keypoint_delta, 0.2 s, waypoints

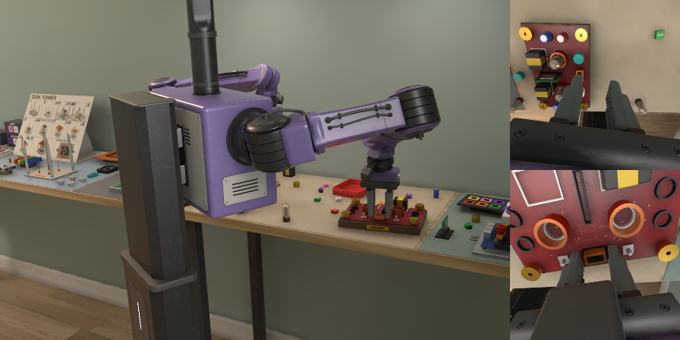R 309 549 1435, 0 100 0, 92 0 -40, 35. L 19 418 1724, 0 100 0, 76 0 -65, 32. Base. Camera 600, -1 28 96, 100 5 0

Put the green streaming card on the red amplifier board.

R514469495500500500500500498 L500500500 B500500500
